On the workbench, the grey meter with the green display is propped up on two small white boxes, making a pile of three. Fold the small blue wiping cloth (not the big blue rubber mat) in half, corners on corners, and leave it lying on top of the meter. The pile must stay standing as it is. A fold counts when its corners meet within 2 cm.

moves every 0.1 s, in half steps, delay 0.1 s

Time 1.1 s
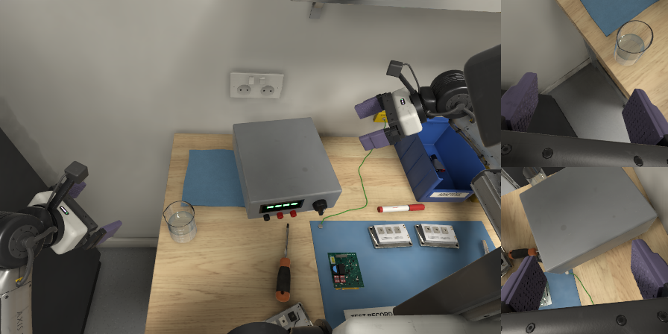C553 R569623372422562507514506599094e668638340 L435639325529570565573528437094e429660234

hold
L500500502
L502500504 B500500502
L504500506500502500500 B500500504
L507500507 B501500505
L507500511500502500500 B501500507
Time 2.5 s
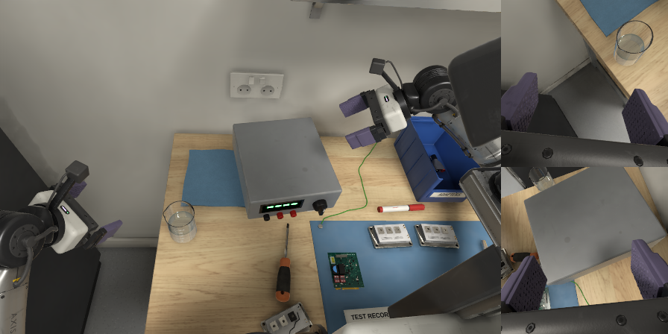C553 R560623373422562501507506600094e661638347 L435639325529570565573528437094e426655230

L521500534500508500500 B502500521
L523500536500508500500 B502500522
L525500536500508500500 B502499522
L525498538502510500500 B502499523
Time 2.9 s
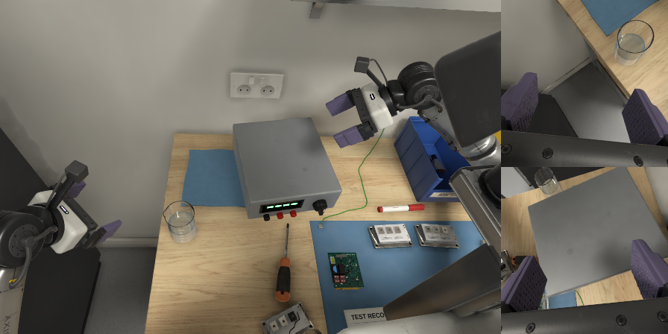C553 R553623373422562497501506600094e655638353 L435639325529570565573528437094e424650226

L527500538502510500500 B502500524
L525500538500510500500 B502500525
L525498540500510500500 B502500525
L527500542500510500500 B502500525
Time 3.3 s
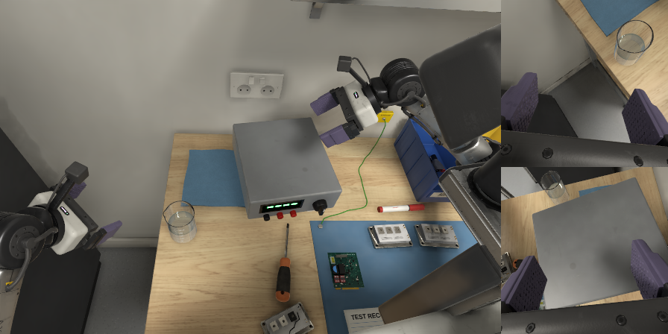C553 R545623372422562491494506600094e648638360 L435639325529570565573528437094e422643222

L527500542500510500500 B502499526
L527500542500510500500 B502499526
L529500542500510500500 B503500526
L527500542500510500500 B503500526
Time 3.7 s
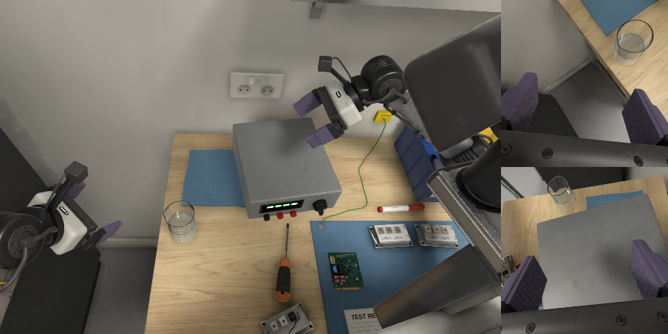C553 R536623371423562486487506599094e639638366 L435639325529570565573528438094e420632217

L525498540502510500500 B502499526
L527500540500510500500 B502499525
L527502538500510498500 B502499524
L523498538500510500500 B502499524
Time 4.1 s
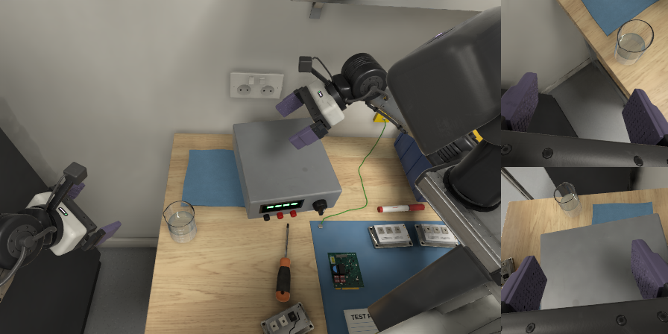C553 R527623369424562480479506598094e630638372 L435639325529570565573528438094e420615213

L523498538500510500500 B502499524
L525500536500508500500 B502500523
L523500536500508500500 B502500522
L519498535500508500500 B502499521
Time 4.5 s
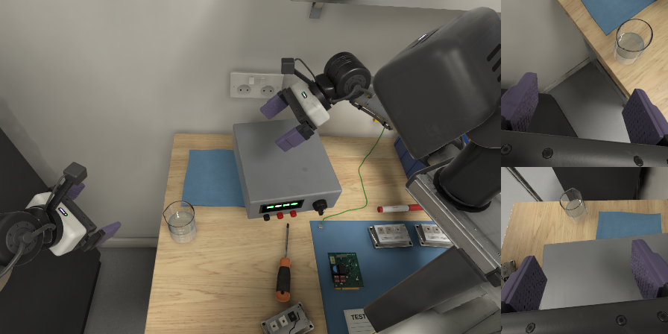C553 R519623367426562475473506596094e622638377 L435639324529570565573528438094e422599213

L519500533500508500500 B501499519
L521502530502508500500 B501499518
L518500527502506500500 B501499517
L516498525500506500500 B502499516
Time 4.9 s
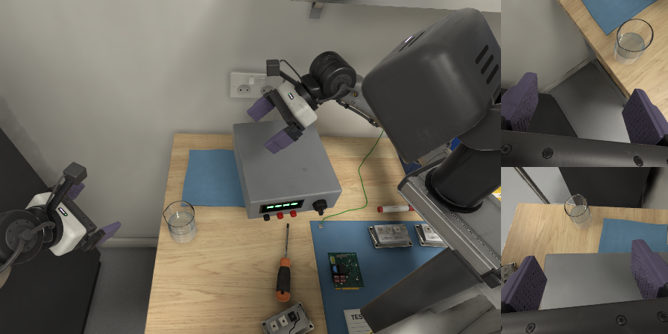C553 R512623365427562471467506594094e615638380 L435639324529570565573528438094e424593214

L514498523500506500500 B502500514
L512500521 B501500513
L509500517500504500500 B500499511
L511502513500504500500 B500499510
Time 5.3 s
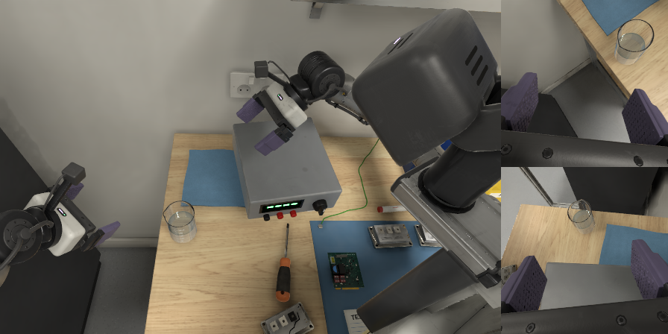C553 R507623363429562468463506593094e609638383 L434639324528570566573528438094e425590214

L509500513500504500500 B501500508
L505500510 B501500506
L500498506 B500500504
L504500504
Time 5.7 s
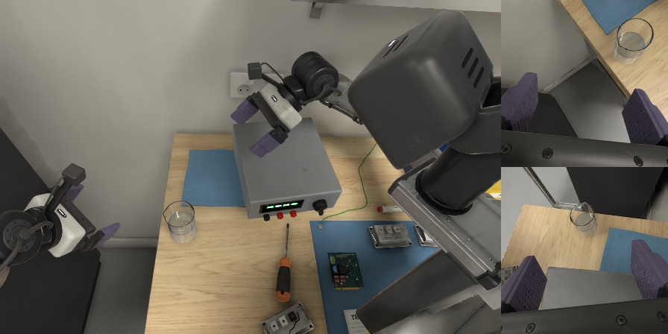C553 R505623362429562466461506592094e606638384 L434639324528570566573528438094e425589214

hold
hold
hold
hold
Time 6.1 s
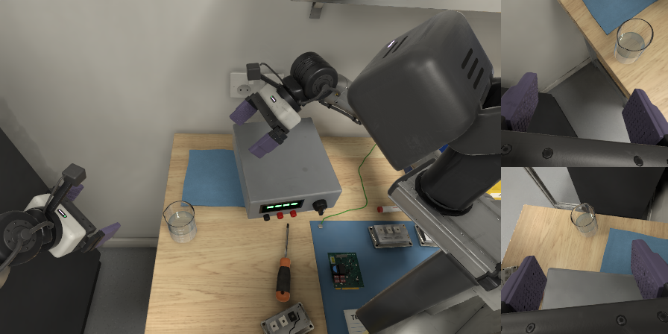C553 R505623361429562466461506592094e606638384 L434639324528570566573528438094e426588214

R489504517502504500500 L502506478506494498500
R475508534502510500500 L502514456513486493500
R467510543504512500500 L505522433521480488500
R467512543504512500500 L508522423523478486500
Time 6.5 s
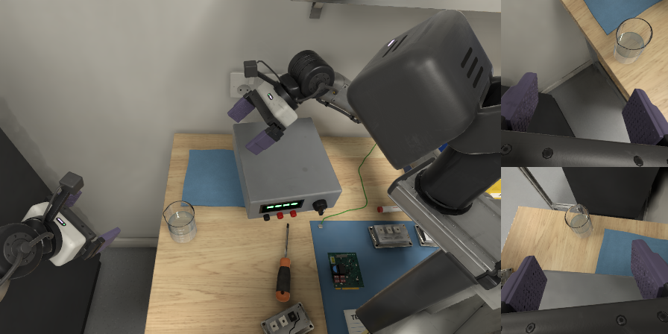C553 R502624365428562469464505593094e605638384 L434640320526566570577529443094e426592208

R471510542504512500500 L510522427523480488500
R507502489500498500500 L502508498498500500500
R518492474
hold
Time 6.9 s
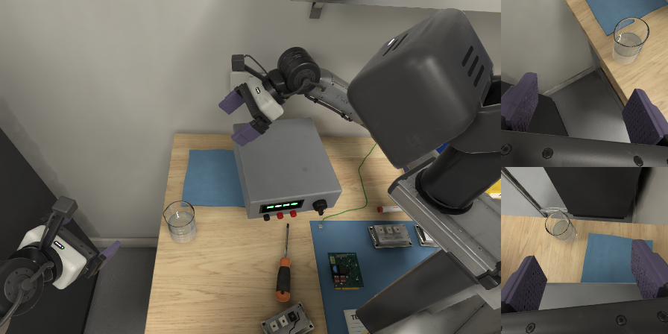C553 R498625370427563473469504595094e602638384 L435641315524561575580531449094e427597200

hold
hold
L502500500500500500500
Le502490500
hold
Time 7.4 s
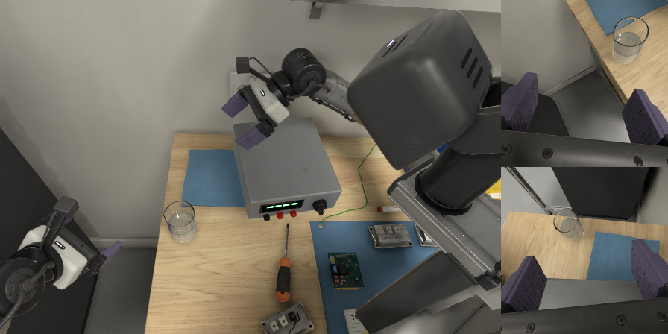C553 R499625368427563472467504594094e603638384 L435641315524562575580531449094e427597200

L500500500e502486504
hold
hold
hold
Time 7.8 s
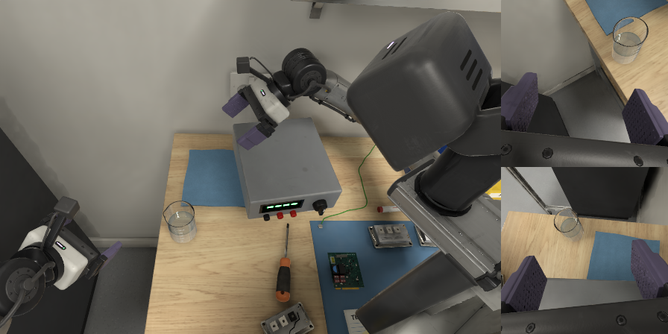C553 R499624368428563472467504594094e603638384 L435641315524562575580531449094e427595200

hold
R500492494488502499500
R497482488476502500500
R497476484468504499500 L500500500
R497474484466504499500
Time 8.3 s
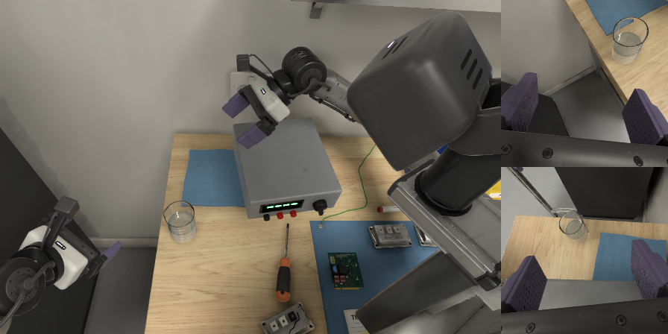C553 R499622367427560466468514594094e602638384 L436641315524562575580531449094e427595200

R497474484464506499500
R495474484464506501500
R497472484464506501500
R497472484464504499500
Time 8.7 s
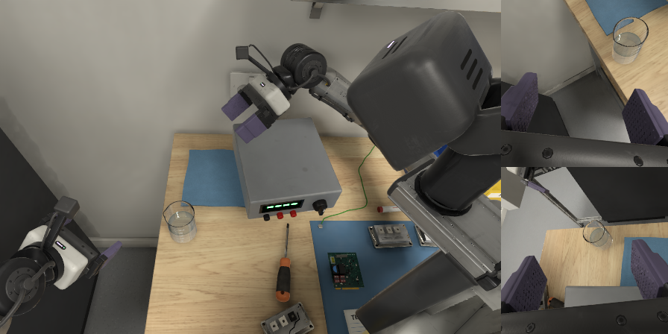C553 R498617364426550455472538588094e600640383 L436641315524562575580531449094e427595200

R497472484464504499500
R495474484464504501500
R495474484466506501500
R497472486466506499500
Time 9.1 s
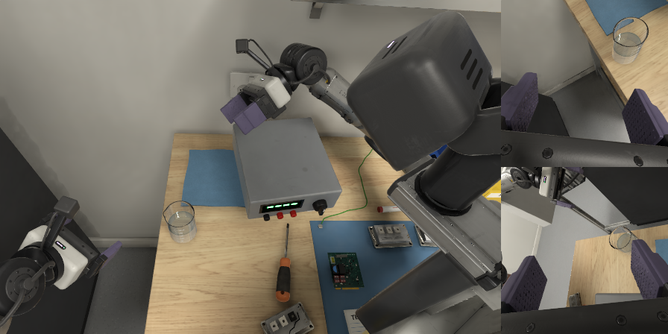C553 R498612361425539447474557578094e599642383 L436641315524562575580531449094e427595200

R497472486464504499500
R497472486464504501500
R495472486464506501500
R497472486464506499500
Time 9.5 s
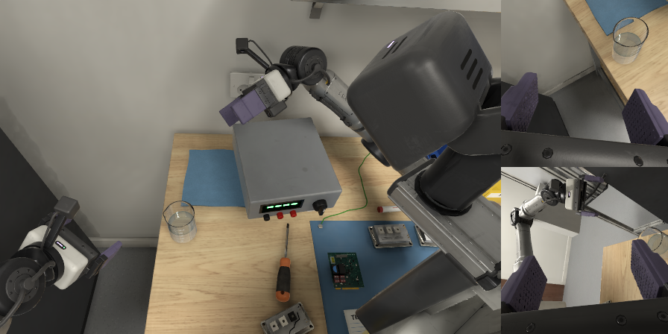C553 R497606358423525442477575562094e597645382 L436641315524562575580531449094e427595200

R497472486464504499500
R497472486466504501500
R495474488470504500500
R497478490474504500500
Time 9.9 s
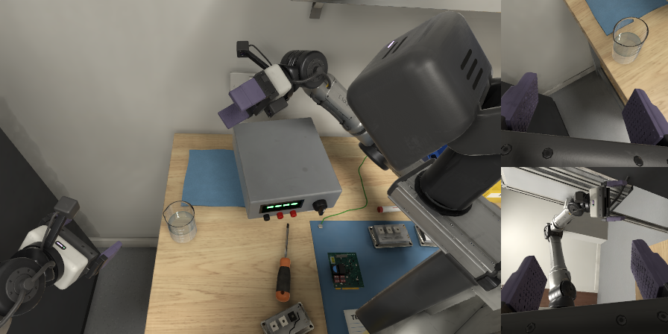C553 R496600355421510440479588542094e596647381 L436641315524562575580531449094e427595200

hold
R500496498494500500500
hold
hold
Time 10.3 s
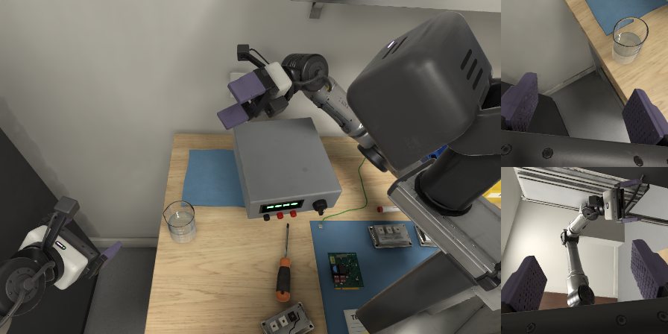C553 R496597354420503440480593532094e596648380 L436641315524562575580531449094e427595200

hold
L498500498
L492500495500498500500
L485498491500496500500
L481498487500494498500
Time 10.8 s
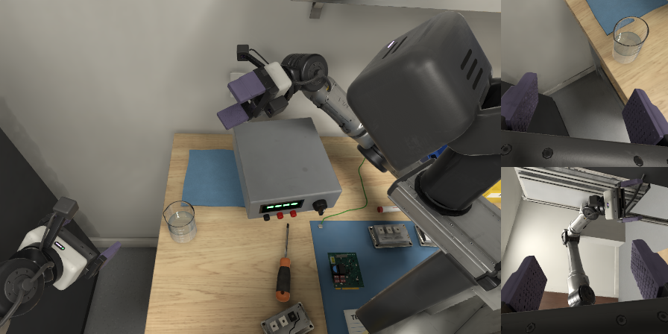C553 R496597354420503440480593532094e596648380 L435641314524562575580531449094e427596199

L479498484500494498500e505512482
L474500480502494498500e506514477
L472506474502492496500e508522469
L471512466501490492500e506536471
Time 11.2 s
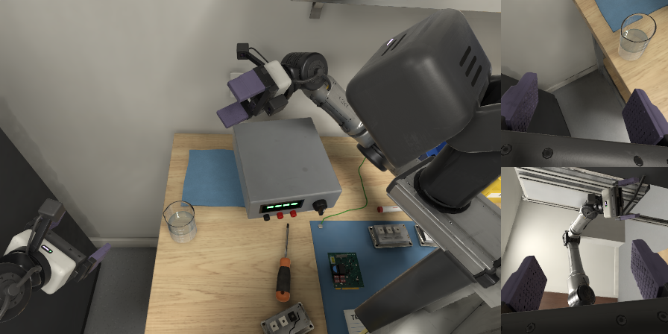C553 R496597355420503440480593532094e596648380 L430640313521561576582532452094e428597196

L505504492500500500500 B500500500
hold
hold
hold
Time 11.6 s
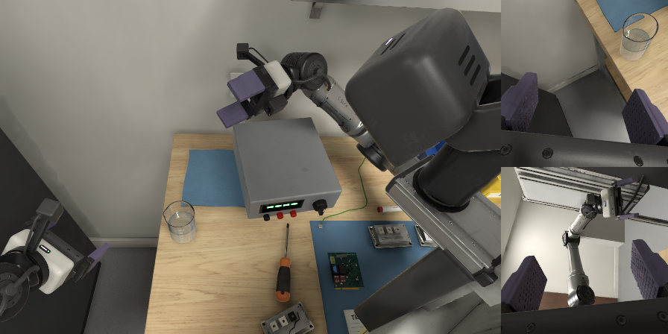C553 R496597355420503440480593532094e596648380 L430640312521561576581532452094e428597197

hold
L504504496500500500500
Le502488502
L504502496
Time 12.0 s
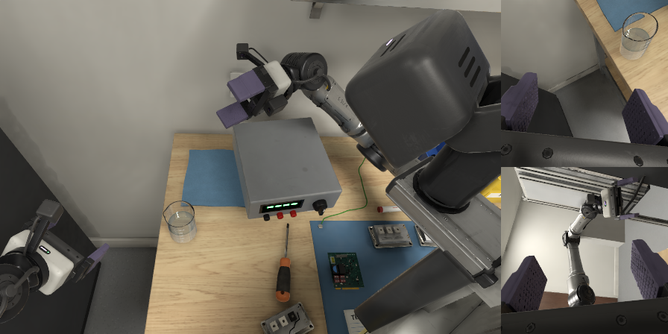C553 R496597354420503440480593532094e596648380 L430640312521561576581532452094e428597196

Le502486504
hold
hold
hold
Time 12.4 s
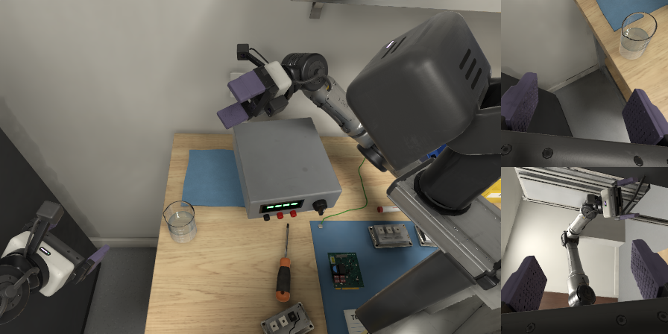C553 R496597354420503440480593532094e596648380 L431640312521561576581532452094e429595197

hold
R491504519502510500500
R481510538504520498500
R476514552508526497500
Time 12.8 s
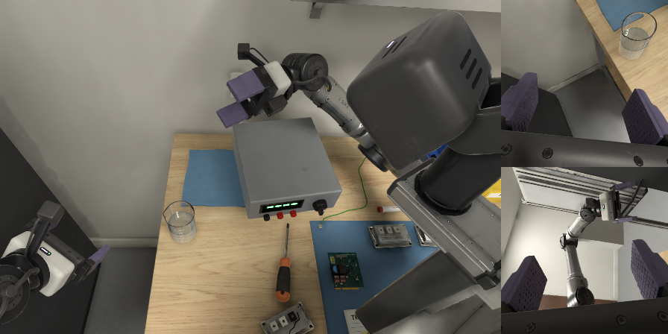C553 R495598356417504444482592533094e596648380 L431640312521561576581532452094e429595197

R473516558508530497500
R471518563508532497500
R473516560508532497500
R476514552508528497500
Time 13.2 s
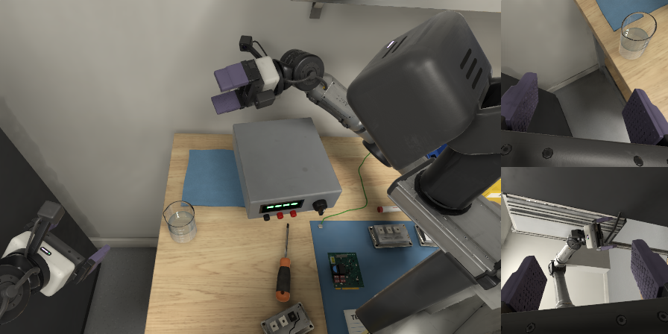C553 R489601368408508462491591541094e599645382 L431640312521561576581532452094e429595197

R481512544506522498500
R490508525 L500500500
R497502508500506500500
R500500500500502500500
